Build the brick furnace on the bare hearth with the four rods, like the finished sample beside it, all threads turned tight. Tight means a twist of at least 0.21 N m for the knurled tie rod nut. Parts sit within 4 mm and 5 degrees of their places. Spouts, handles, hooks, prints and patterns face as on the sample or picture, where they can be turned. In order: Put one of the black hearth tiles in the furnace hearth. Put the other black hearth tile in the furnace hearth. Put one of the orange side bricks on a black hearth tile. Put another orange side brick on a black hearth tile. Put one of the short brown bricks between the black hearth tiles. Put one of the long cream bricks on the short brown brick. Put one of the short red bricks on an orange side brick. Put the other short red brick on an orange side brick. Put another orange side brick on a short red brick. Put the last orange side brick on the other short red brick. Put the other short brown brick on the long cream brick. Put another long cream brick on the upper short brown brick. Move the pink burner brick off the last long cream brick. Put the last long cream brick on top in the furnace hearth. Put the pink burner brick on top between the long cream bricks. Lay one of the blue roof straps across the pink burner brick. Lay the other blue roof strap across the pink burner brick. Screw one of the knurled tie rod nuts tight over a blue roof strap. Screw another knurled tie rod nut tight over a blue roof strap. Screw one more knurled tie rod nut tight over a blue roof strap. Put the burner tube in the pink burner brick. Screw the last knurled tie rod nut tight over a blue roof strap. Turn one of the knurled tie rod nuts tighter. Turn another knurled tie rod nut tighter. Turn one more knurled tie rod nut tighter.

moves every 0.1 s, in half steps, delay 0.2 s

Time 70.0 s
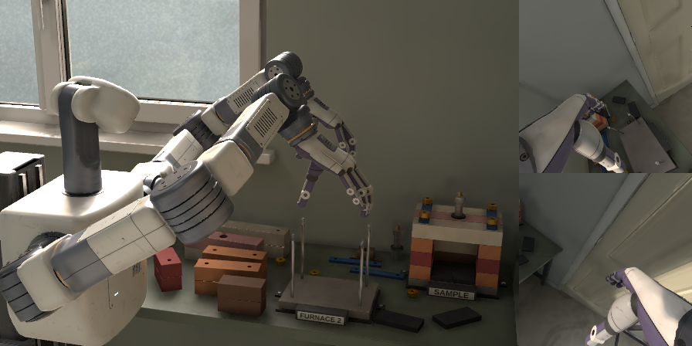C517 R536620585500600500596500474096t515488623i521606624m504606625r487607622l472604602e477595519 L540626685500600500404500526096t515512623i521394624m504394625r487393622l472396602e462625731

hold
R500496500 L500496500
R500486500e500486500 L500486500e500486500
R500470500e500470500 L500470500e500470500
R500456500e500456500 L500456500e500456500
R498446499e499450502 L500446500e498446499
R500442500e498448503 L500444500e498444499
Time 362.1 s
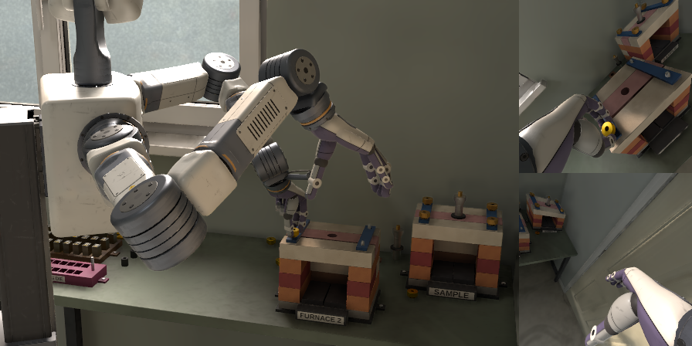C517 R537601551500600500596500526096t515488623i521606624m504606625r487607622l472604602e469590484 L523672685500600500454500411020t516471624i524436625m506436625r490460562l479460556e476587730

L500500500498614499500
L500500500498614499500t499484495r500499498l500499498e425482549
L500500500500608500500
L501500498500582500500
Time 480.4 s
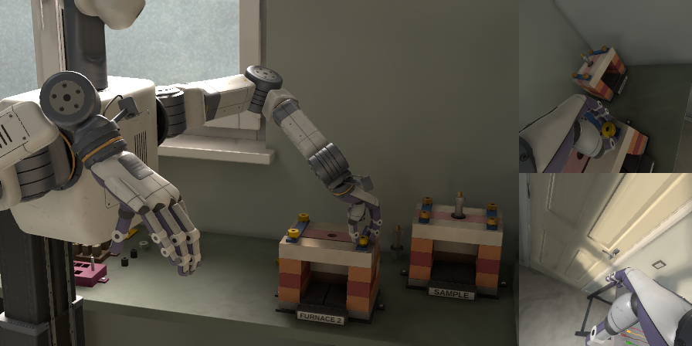C517 R467601485500600500591500459096t515488623i521606624m504606625r487607622l472604602e373591477 L563672674501600499429500430029t516475624i524431626m507431626r490460566l479460559e505595724

L498500499501380503500e551508437
L498500499501398503500
L500502500499426502500
L500502500499460502500
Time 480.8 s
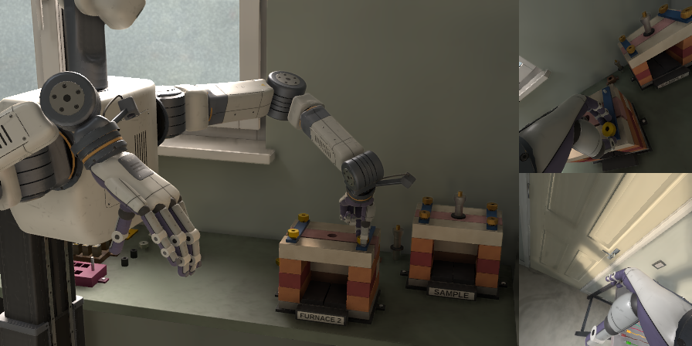C517 R467601485500600500591500459096t515488623i521606624m504606625r487607622l472604602e373591477 L563672674501600500504500400029t516475624i524431626m507431626r490460566l479460559e518596710

hold
L498500499500496500500
hold
hold
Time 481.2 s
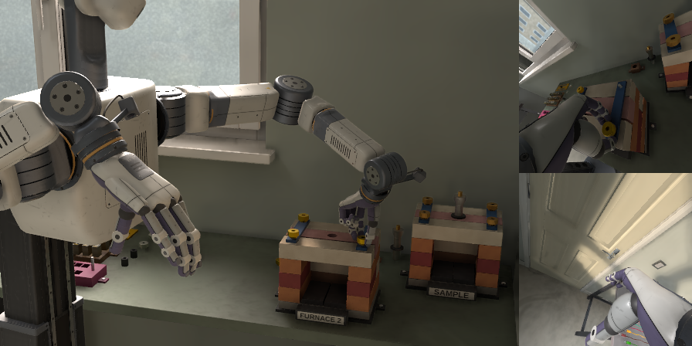C517 R467601485500600500591500459096t515488623i521606624m504606625r487607622l472604602e373591477 L563672674500600500538500407029t516475624i524431626m507431626r490460566l479460559e520597706

hold
hold
L502502501
hold
hold
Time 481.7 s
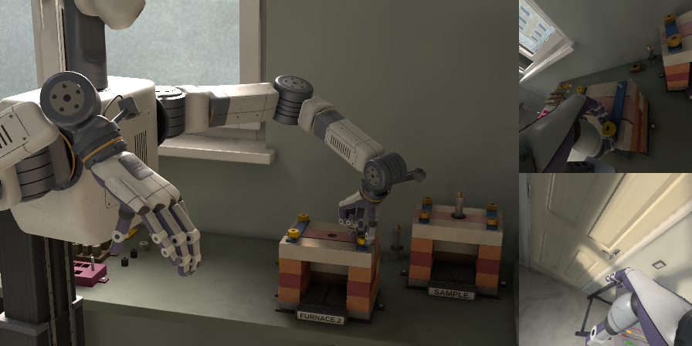C517 R467601485500600500591500459096t515488623i521606624m504606625r487607622l472604602e373591477 L563672674500600500539500408029t516475624i524431626m507431626r490460566l479460559e520597706

L500500500
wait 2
Lt499495500i500507500m500506500
L500500500500502500500
L500500500500504500500t500495500i500507500m500506500
L500500500500506500500t500499499i500503499m500501499
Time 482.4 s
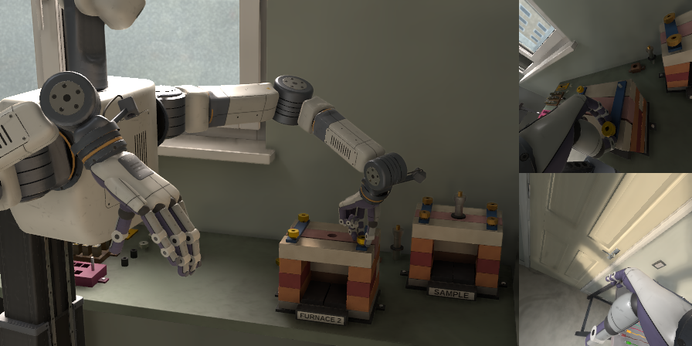C517 R467601485500600500591500459096t515488623i521606624m504606625r487607622l472604602e373591477 L563672674500600500538500408024t515473624i524434626m507434626r490460566l479460559e521597706

L500500500500518500500t501492498i499506498m500504498r500500499l500500499
L500500500500536500500t501485496i499508497m499506497r500500497l500500497
L500500500500566500500t501481495i498510497m499508497l501500497
L500500500500592500500r500500497
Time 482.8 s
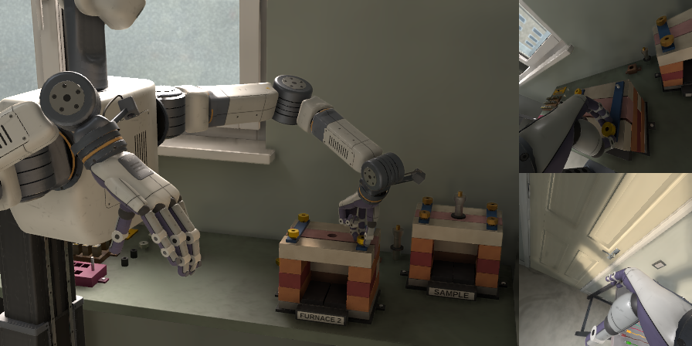C517 R467601485500600500591500459096t515488623i521606624m504606625r487607622l472604602e373591477 L563672674500600500530500405021t515472624i524436626m506436625r490460565l478460559e520597706

L500500500500606500500m500508497r500500497l501499498e460486553
L500500500500612500500i499510497l500500498
L500500500500612500500r500500497l500500498
L500500500500612500500r500500497l500500498
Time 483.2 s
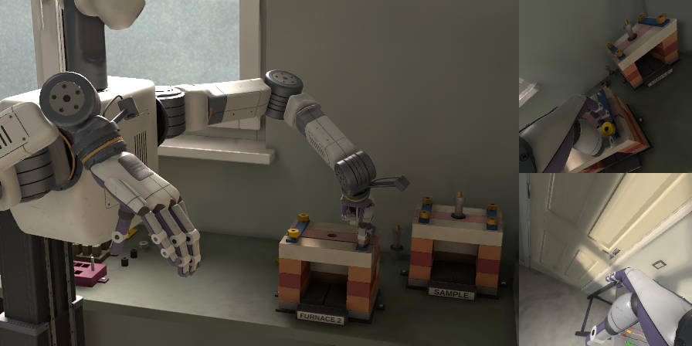C517 R467601485500600500591500459096t515488623i521606624m504606625r487607622l472604602e373591477 L563672674500600500468500405020t515471624i523436626m506436625r490460561l479460556e515596713

L500500500500612500500
L498500499498612499500r499499498l500499498
L498500499498610499500
L498500499498606499500
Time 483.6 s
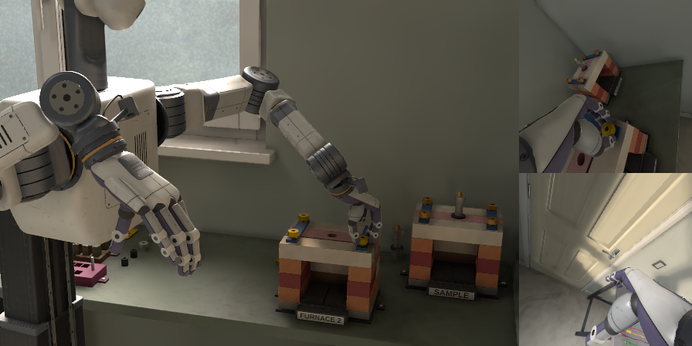C517 R467601485500600500591500459096t515488623i521606624m504606625r487607622l472604602e373591477 L563673674499600500411500455020t515471624i524437626m506436625r491460558l479460553e500596727

L498500499500594500500r500499499l500499499
L498500499500582500500
L498500499500572500500
L500500500497568501500r500499499l500500499
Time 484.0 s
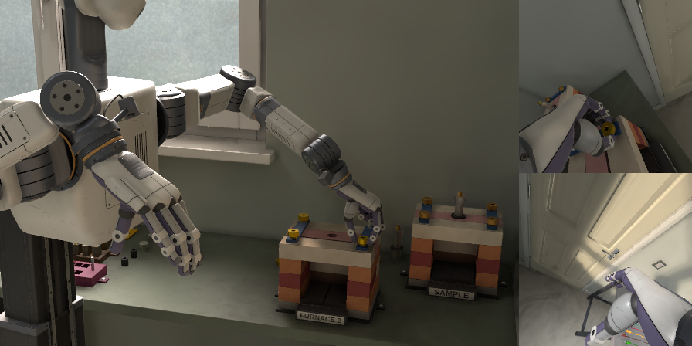C517 R467601485500600500591500459096t515488623i521606624m504606625r487607622l472604602e373591477 L563673674500600501403500523019t515471624i524436626m506436625r490459557l478459552e486596736

L500500500497566501500
L500500500499566502500
L498500499500568500500
L498500499500572500500
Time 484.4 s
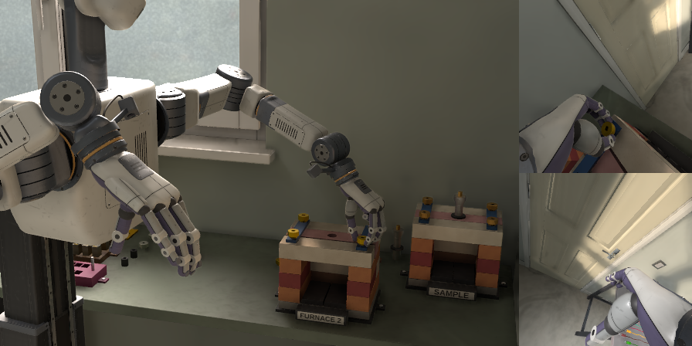C517 R467601485500600500591500459096t515488623i521606624m504606625r487607622l472604602e373591477 L563673674500600500423500564019t515471624i524436626m506436625r490458556l478458551e483596737

L498500499500576500500
L498500499500586500500
Re500498500 L498500499500598500500e568492458
L499500497498608499500
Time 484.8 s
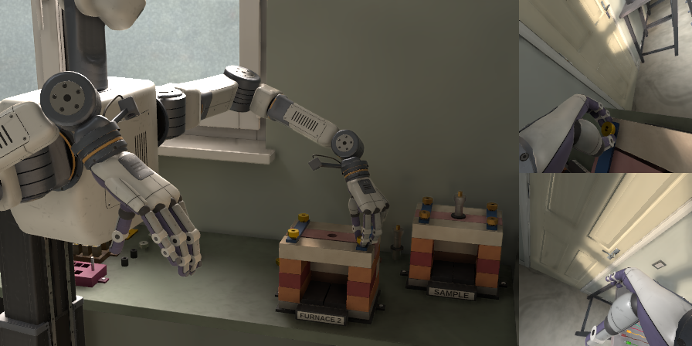C517 R467601485500600500591500459096t515488623i521606624m504606625r487607622l472604602e373591477 L563673674500600500456500590019t515471624i524436626m506436625r490458556l478458551e489596734

L501498498500612500500
L498500499500614500500t501485496i498508498m500506498r500499500
L498498499500614500500t501484495i498509498m500507498
L498498499500614500500t501482494i498510497m500507497e574500424
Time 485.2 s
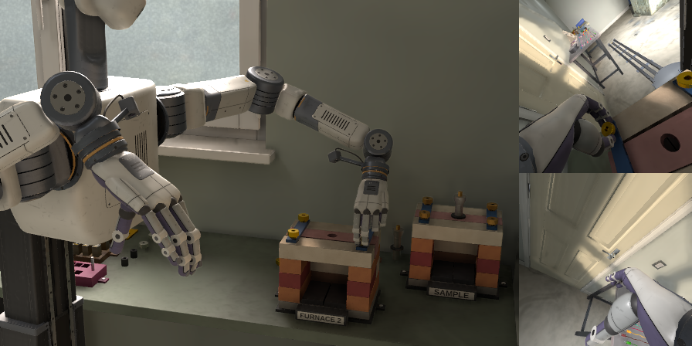C517 R467601485500600500591500459096t515488623i521606624m504606625r487607622l472604602e373591477 L563673674500600500534500594019t515471624i524437626m506436625r490458556l478458551e503595725

L498500499502612501500
L498498499503614499500t501482494
L498498499503612499500e542492444
L500498500503602499500
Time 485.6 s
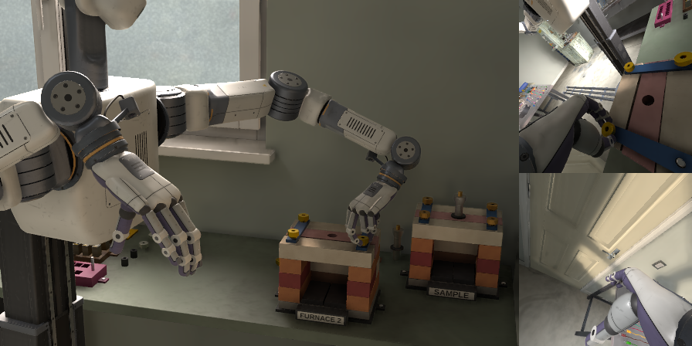C517 R467601485500600500591500459096t515488623i521606624m504606625r487607622l472604602e373591477 L563673674500600499590501543020t515472624i524437626m506437625r490457556l478458551e517595711

L500498500502576501500
L498498499502548501500
L498498499501522498500
hold
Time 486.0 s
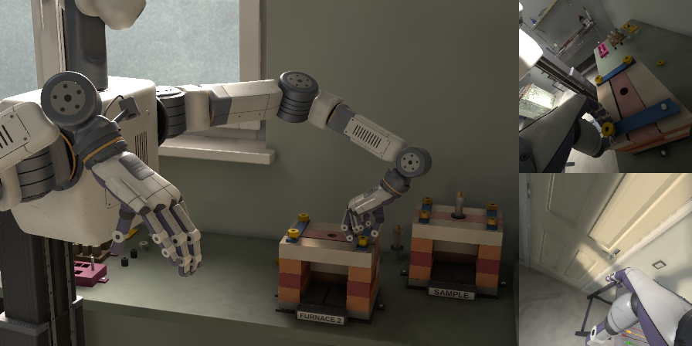C517 R467601485500600500591500459096t515488623i521606624m504606625r487607622l472604602e373591477 L563673674499600499599501483020t515472624i524437626m506437625r490457556l478458551e523594702

hold
hold
L500498500500498500500t500486496i499508498m500505499
L500498500500492500500t500494498i500503499m500502499
L498498499500474500500t500501500i500499500m500499500
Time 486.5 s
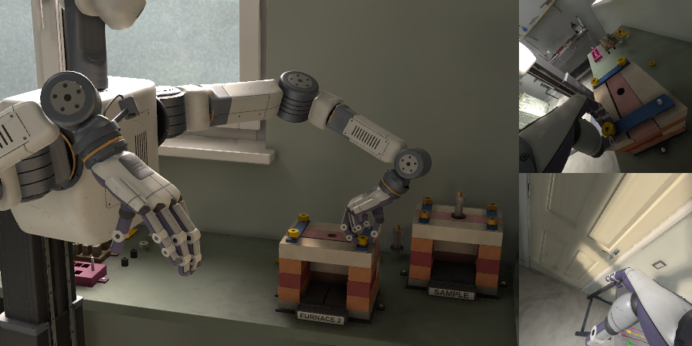C517 R467601485500600500591500459096t515488623i521606624m504606625r487607622l472604602e373591477 L563673674500600500597500478020t515472624i524437626m506437625r490457556l478458551e523594701

L498498499500452500500t500503500i499497500m500497500
L500498500500422500500t500504500i499496500m500496500e486502525
L499500502500398500500
L501500503500384500500
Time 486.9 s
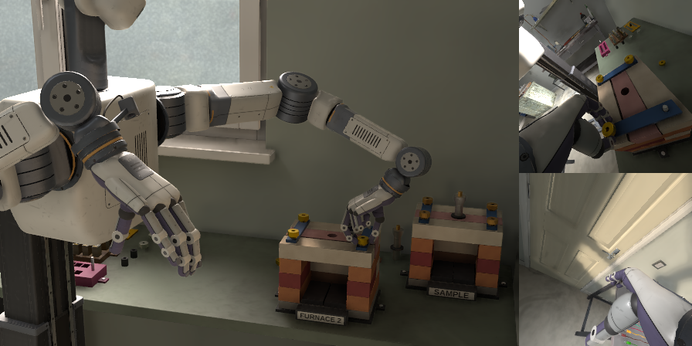C517 R467601485500600500591500459096t515488623i521606624m504606625r487607622l472604602e373591477 L563673674500600500599500489023t515473624i524436626m506436625r490457556l478458551e522595703

L499500502500380500500t500499500i500498500r500500503l500501501e442502574
L499500502498380499500m500499500r500502506l501502505
L499500502498378499500r500501504l501501504
L499500502498380499500r500502506l501501506
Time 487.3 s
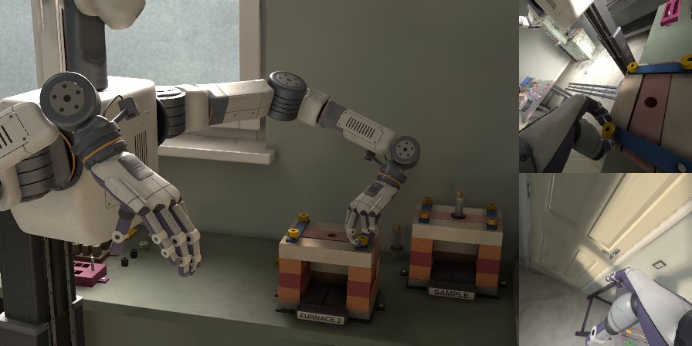C517 R467601485500600500591500459096t515488623i521606624m504606625r487607622l472604602e373591477 L563672674500600500577500564029t515476624i523432626m506432625r490457557l478459551e515596713

L500500500500382500500r500502503
L498500499500390500500r500502503l500501504
L498500499499398497500r500500502l500500502
L498500499499410497500
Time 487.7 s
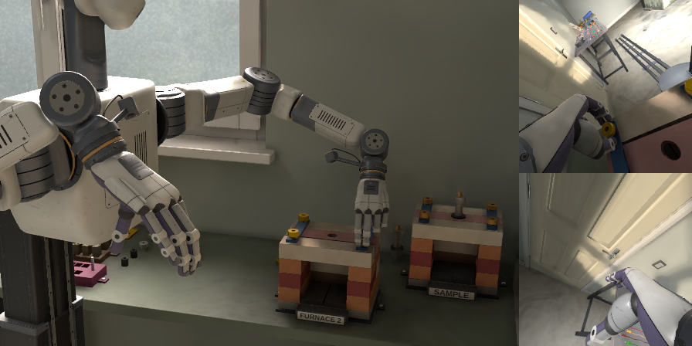C517 R467601485500600500591500459096t515488623i521606624m504606625r487607622l472604602e373591477 L563673674500600500516500599029t515475624i523431626m506431625r490459563l479460557e499596728

L500500500499422497500
L501498498500432500500
L501500498500434500500
L499500497500434500500
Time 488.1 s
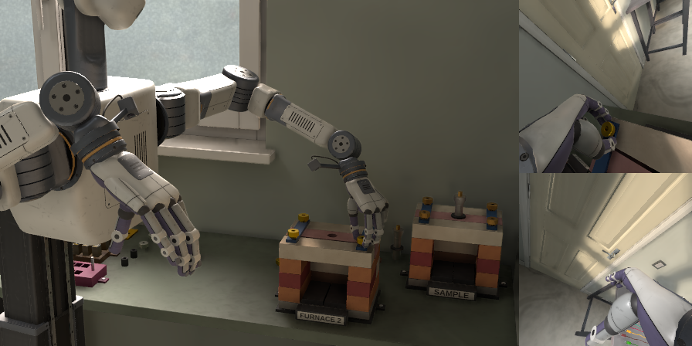C517 R467601485500600500591500459096t515488623i521606624m504606625r487607622l472604602e373591477 L563673674500600500445500584029t515475624i523431626m506431625r490460566l479461559e487596735

L498500499498436499500
L500500500500436500500
L502498501500434500500
L503498499501424498500
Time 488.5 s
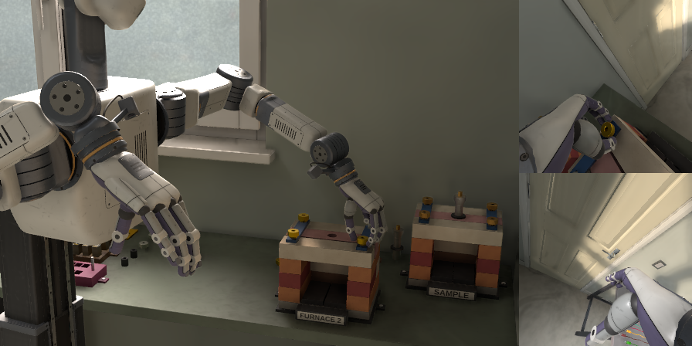C517 R467601485500600500591500459096t515488623i521606624m504606625r487607622l472604602e373591477 L563673674500600500415500552029t515475624i523431626m506431625r490459566l479461559e484596737

L503500499501414498500
L503500499501402498500
Re498500499 L503500499500392500500e578494453
L502500501500384500500
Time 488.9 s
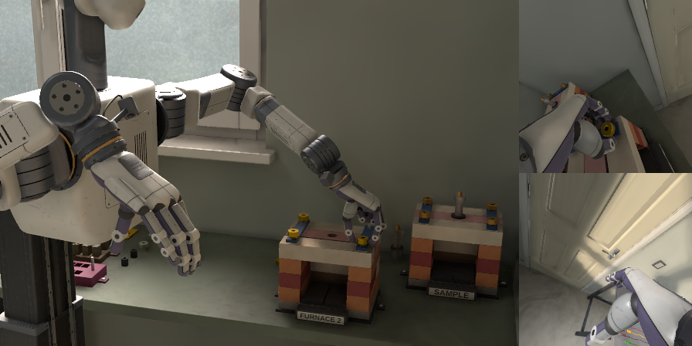C517 R467601485500600500591500459096t515488623i521606624m504606625r487607622l472604602e373591477 L563672674500600500400500504029t515475624i523431626m506431625r490459566l479461559e487596735

L503496502503380499500
L500502500502378501500
L500502500501378503500e583496421
L500502500501380503500
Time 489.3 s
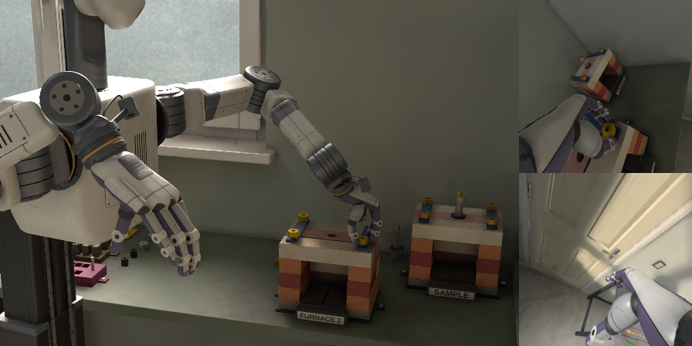C517 R467601485500600500591500459096t515488623i521606624m504606625r487607622l472604602e373591477 L563672674501600499426500433029t515475624i523431626m506431625r490459566l479461559e504595724

L500498500501378503500
L498500499501392503500
L498502499501422503500
L498502499500452500500
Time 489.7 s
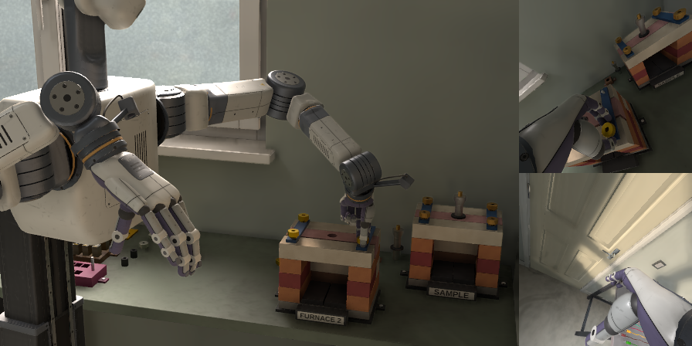C517 R467601485500600500591500459096t515488623i521606624m504606625r487607622l472604602e373591477 L563672674501600500489500401029t515475624i523431626m506431625r490459566l479461559e517596710

L500500500500478500500
hold
hold
hold
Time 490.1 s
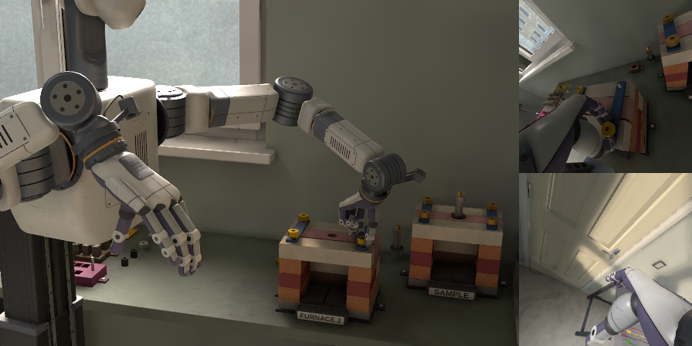C517 R467601485500600500591500459096t515488623i521606624m504606625r487607622l472604602e373591477 L563673674500600500538500407029t515475624i523431626m506431625r490459566l479461559e520598706

Lt500495500i500506499m500505500
L499502502500502500500i500507499
L499500502500504500500i500506500m500505500
L500500500500506500500t500499500i500501500m501500500
L500500500500518500500t501493498i500502499m500502499
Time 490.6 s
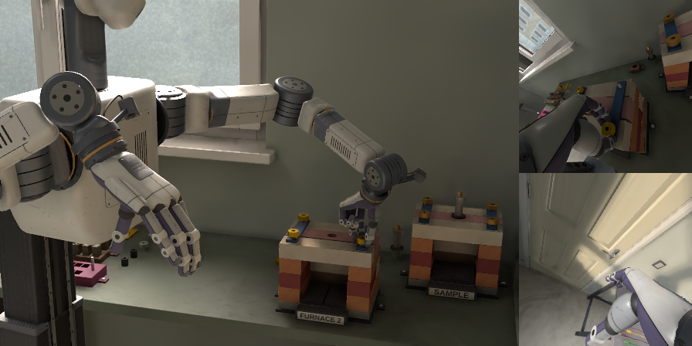C517 R467601485500600500591500459096t515488623i521606624m504606625r487607622l472604602e373591477 L563673674500600500538500408023t515473624i524434625m506435625r490459566l479461559e520598706

L500502500500536500500t501486496i499505498m500505498r500500497l500500497e492490512
L500500500500566500500t501482495i499508498m500508497l501500497
L500500500500592500500i499508498r500500497
L499500502500608500500t500489497i499506498m500506498r500500497l501499498
